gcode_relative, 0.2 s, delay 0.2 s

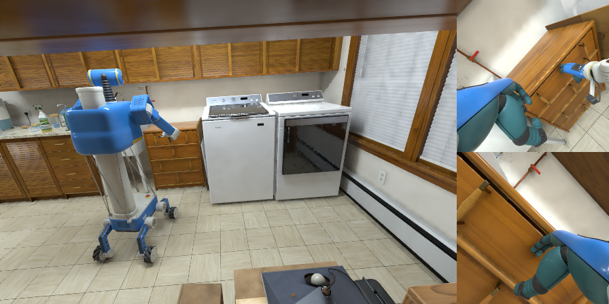R 736 -105 694, 50 8 -86, 86 12 50, 72, tips 15 3 124, 21 90 126, 4 90 125. L 561 61 906, 0 0 -100, -100 1 0, 20, tips 16 -22 106, 17 -72 108, 6 -43 74. Base. Camera -1270 -970 1281, 93 10 -35, 9 -99 -6

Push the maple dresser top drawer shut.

T1 G91 G1 X1.9 Y0.5 Z0.6 A0.0 B0.0 C0.0 S74.0
T2 G91 G1 X0.0 Y0.0 Z0.0 A0.0 B0.0 C0.0 S19.9
